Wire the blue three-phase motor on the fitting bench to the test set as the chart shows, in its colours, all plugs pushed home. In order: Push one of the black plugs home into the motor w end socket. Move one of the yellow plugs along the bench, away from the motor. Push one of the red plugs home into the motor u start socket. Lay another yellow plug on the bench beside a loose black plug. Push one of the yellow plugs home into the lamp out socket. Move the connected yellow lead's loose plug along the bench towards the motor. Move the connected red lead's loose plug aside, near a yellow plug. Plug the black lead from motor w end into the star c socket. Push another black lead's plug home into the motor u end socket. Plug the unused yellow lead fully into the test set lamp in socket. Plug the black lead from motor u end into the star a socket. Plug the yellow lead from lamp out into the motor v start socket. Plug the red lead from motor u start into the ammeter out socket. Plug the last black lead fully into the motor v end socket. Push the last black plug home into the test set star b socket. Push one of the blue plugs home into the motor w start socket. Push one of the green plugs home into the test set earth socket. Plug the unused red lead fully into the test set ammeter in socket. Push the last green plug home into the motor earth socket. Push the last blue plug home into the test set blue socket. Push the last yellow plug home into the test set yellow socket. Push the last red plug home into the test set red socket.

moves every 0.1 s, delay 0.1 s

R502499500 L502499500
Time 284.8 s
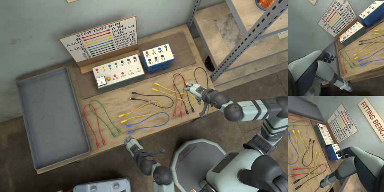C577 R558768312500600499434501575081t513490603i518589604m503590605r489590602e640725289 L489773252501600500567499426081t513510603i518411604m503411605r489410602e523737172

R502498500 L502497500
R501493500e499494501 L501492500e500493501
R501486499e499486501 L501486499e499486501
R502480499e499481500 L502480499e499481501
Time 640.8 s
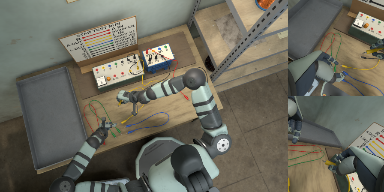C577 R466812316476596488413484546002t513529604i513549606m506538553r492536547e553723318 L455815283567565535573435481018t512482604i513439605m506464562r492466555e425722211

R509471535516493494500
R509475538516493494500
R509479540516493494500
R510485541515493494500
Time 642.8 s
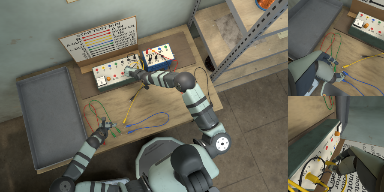C577 R478827369496572570400500494002t514529605i514550606m506538553r492536547e544734318 L455815283567565535573435481018t512482604i513439605m506464562r492466555e425722211

hold
hold
hold
R502499500
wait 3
R498499500
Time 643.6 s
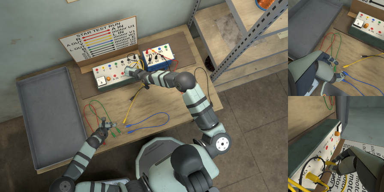C577 R478826369496572570400500494002t514529605i514550606m506538553r492536547e544734318 L455815283567565535573435481018t512482604i513439605m506464562r492466555e425722211

R494500501
R496502500
R499505499
R501506500
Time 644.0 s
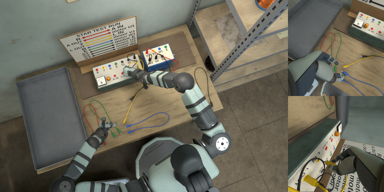C577 R476827369496572570400500494002t514529605i514550606m506538553r492536547e543735318 L455815283567565535573435481018t512482604i513439605m506464562r492466555e425722211

R502506500
R505503499t501509497i501489496
R507501498
R508499498
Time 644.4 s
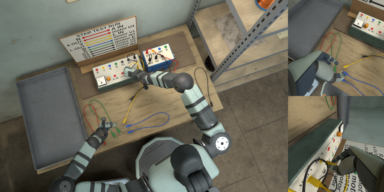C577 R477830369496572570400500494002t514529605i513549606m506538553r492536547e543737318 L455815283567565535573435481018t512482604i513439605m506464562r492466555e425722211

R508499498t500510497i502489496
R508499498
R507499498
hold
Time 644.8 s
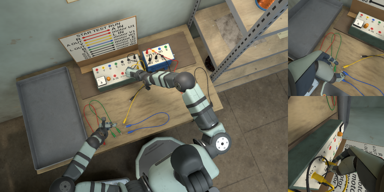C577 R480830368496572570400500494002t514529605i513549606m506538553r492536547e544736318 L455815283567565535573435481018t512482604i513439605m506464562r492466555e425722211

hold
R498499500
R495499501
R493499501
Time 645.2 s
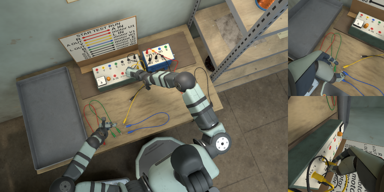C577 R479829369496572570400500494002t513529605i513549606m506538553r492536547e544736318 L455815283567565535573435481018t512482604i513439605m506464562r492466555e425722211

R493499501
hold
hold
hold
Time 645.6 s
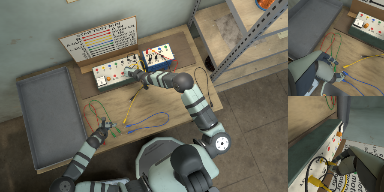C577 R477829369496572570400500494002t514529605i513549606m506538553r492536547e543737318 L455815283567565535573435481018t512482604i513439605m506464562r492466555e425722211

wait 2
R501500499
R501501498
R501502498
R502502499
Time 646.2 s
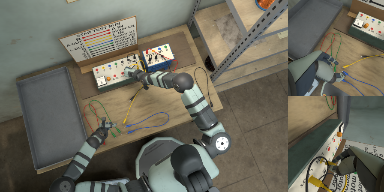C577 R477830369496572570400500494002t513529605i513549606m506538553r492536547e543737318 L455815283567565535573435481018t512482604i513439605m506464562r492466555e425722211

R502502500
R502502500
R501501499
hold
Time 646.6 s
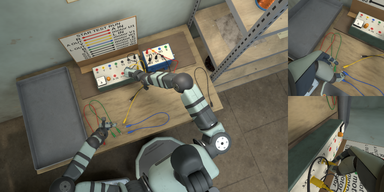C577 R477831369496572570400500494002t513529605i513549606m506538553r492536547e542738318 L455815283567565535573435481018t512482604i513439605m506464562r492466555e425722211

hold
hold
hold
R502501499
R503502499
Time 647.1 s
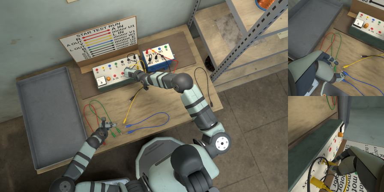C577 R477831369496572570400500494002t513529605i513549606m506538553r492536547e542738318 L455815283567565535573435481018t512482604i513439605m506464562r492466555e425722211

R503502500t501511497i502488496
R502502501t501513496i502486495
R501502501t501515495i503484494
R500502499t501517494i503482493
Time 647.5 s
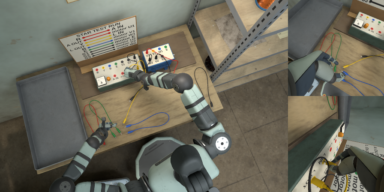C577 R477831369496572570400500494002t513529605i513549606m506538553r492536547e542738318 L455815283567565535573435481018t512482604i513439605m506464562r492466555e425722211

R501502497t502519493i504480492
R502502497t503521492i504479491
R503501498
R505502499i504478490
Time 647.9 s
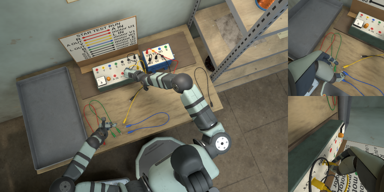C577 R477832368496572570400500494001t512530604i513549606m506538553r492536547e542739318 L455815283567565535573435481018t512482604i513439605m506464562r492466555e425722211

R505502501
R504502503
R502502503
R501503502
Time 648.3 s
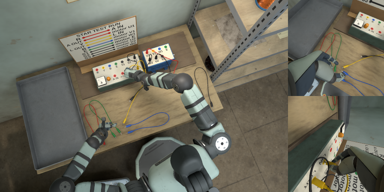C577 R477832368496571570400500494001t512530604i514549606m506538553r492536547e542738318 L455815283567565535573435481018t512482604i513439605m506464562r492466555e425722211

hold
R502502498
hold
hold
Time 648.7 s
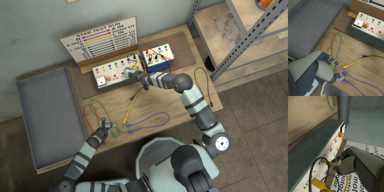C577 R477832368496572570400500494001t512530604i514549606m506538553r492536547e542739318 L455815283567565535573435481018t512482604i513439605m506464562r492466555e425722211

hold
R503501499
R503500498
R503500500
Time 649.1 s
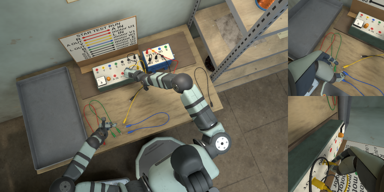C577 R477832368496572570400500494001t512530604i514549606m506538553r492536547e542739318 L455815283567565535573435481018t512482604i513439605m506464562r492466555e425722211

R503501501
R502501501
R501502499e502506503
R501502498e503505503
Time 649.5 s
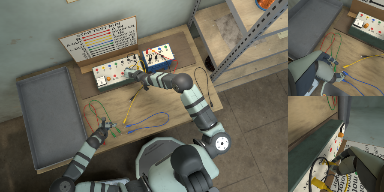C577 R477832368496572570400500494001t512530605i514549606m506538553r492536547e542738318 L455815283567565535573435481018t512482604i513439605m506464562r492466555e425722211

R503502498e500503501
R504502498e499502500
R505502498
R505502500
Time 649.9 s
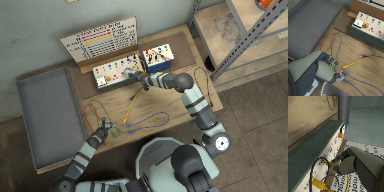C577 R477832368496572570400500494001t512530604i514549606m506538553r492536547e543739319 L455815283567565535573435481018t512482604i513439605m506464562r492466555e425722211

R504503502
R503503503
R502503502
hold
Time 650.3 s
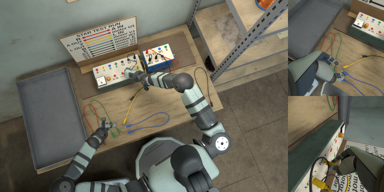C577 R477832368496572570400500494001t512530605i514549606m506538553r492536547e543739319 L455815283567565535573435481018t512482604i513439605m506464562r492466555e425722211

R502501498
hold
hold
hold
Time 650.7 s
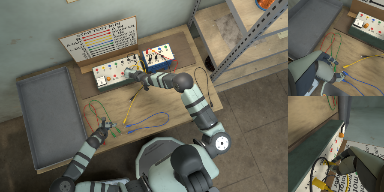C577 R477832368496572570400500494001t512530605i514549606m506538553r492536547e543739319 L455815283567565535573435481018t512482604i513439605m506464562r492466555e425722211

R502500499t502518493i503480492m500500501r500500501
R502499500t501509497i501490496m500499504r500499504
R501494501t501498499i500502499m500499508
R500490502t500494500i499506499m500500506r500498506
R499489502t499494500m500500503r500499506
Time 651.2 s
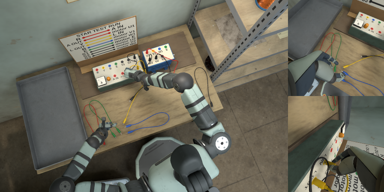C577 R477832368496572569400500494002t513528605i513550606m506536557r492535550e543738319 L455815283567565535573435481018t512482604i513439605m506464562r492466555e425722211

R500492501i499505500m500500502
R500496500t500498500i500502500r500500502
Rt500501500m499500502
R501499500t500501500
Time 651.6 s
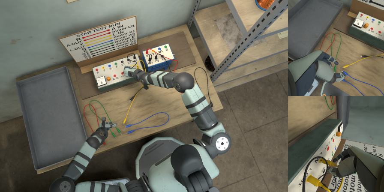C577 R477829369496572570400500494010t512523605i512555605m506536561r492534556e543737318 L455815283567565535573435481018t512482604i513439605m506464562r492466555e425722211

Rt500502500i500499500
Rt500505500i500496500m500500501
Rt500505500
Rt500505500i500496500
Rt500505500i500496500
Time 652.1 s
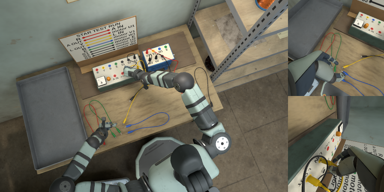C577 R476829369496572570400500494005t513527605i513553605m505536562r492534556e543737318 L455815283567565535573435481018t512482604i513439605m506464562r492466555e425722211

Rt500505500i501496500
Rt500505500i501495500
Rt500500499i500495500
Rt500504499i500497499
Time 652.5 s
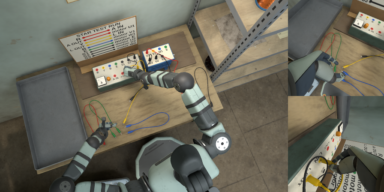C577 R476829369496572570400500494000t512531605i514549606m505536563r492534556e543736318 L455815283567565535573435481018t512482604i513439605m506464562r492466555e425722211

Rt501508497i501493497m500500498r500500498
Rt502512496i502492496m500500497
Ri502491496r500500497
Rm500500497
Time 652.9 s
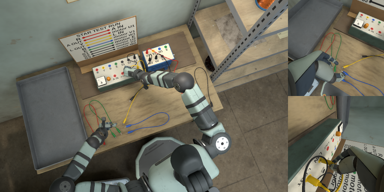C577 R476829369496572570400500494000t512533604i514546605m505537561r492534554e543736318 L455815283567565535573435481018t512482604i513439605m506464562r492466555e425722211

Ri501492497m500500497r500500498
Rt501508497r500500498
Rm500500497r500500498
Rt501508497r500500498
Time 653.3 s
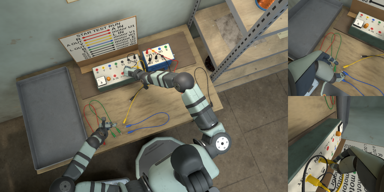C577 R476829369496572570400500494000t512536603i514544604m505537558r492534552e543736318 L455815283567565535573435481018t512482604i513439605m506464562r492466555e425722211

Rt501508497i501493497r500500498
Rt501504499i500497499m500500501r499500500
Rt501495501i499504501m500500502r500500504
Rt501489501i499509501m500500506r500499505
Rt501488501i499510501r500500505
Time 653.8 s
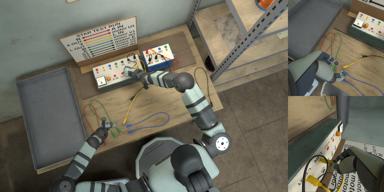C577 R476829369496572570400500494000t512534604i514545604m505537557r492534552e543736318 L455815283567565535573435481018t512482604i513439605m506464562r492466555e425722211

Rt501490501m500500504
Rt500495501
Rt500499500
Rt500501500
R501499498
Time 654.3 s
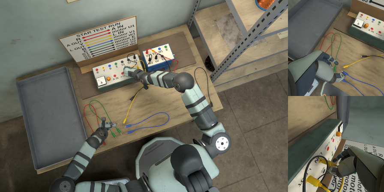C577 R476829369496572570400500494010t513523605i513554605m505537562r491534556e543737318 L455815283567565535573435481018t512482604i513439605m506464562r492466555e425722211

R501499497t500503500
Rt500506500i500496501
hold
Rt500505500i500495500
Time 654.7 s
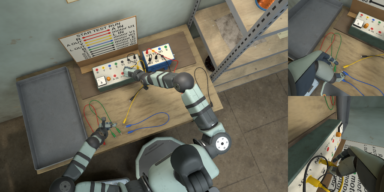C577 R476829369496572570400500494007t513526605i513554605m505537562r491534556e543736318 L455815283567565535573435481018t512482604i513439605m506464562r492466555e425722211

Rt500505500i501493500
Rt500506500i501493500
Rt500502499i501495499
Rt501506498i501493497m500500499r500500499
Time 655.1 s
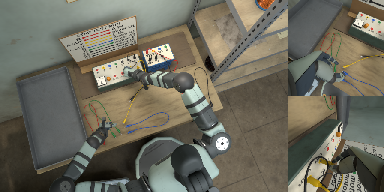C577 R476829369496572570400500494000t512531605i513548607m505537562r491534556e543736318 L455815283567565535573435481018t512482604i513439605m506464562r492466555e425722211

Rt501508496i501492496m500500497r500500497
Ri501493497
Rt501510497i502491497m500500497
Rt501508498i501492498m500500497r500500498
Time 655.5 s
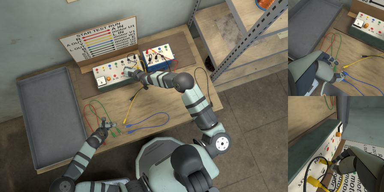C577 R476829369496572570400500494000t512532604i514547605m505537560r491534553e543736318 L455815283567565535573435481018t512482604i513439605m506464562r492466555e425722211

Rr500500498
Rm500500497r500500498
Rr500501498
hold
R503501500
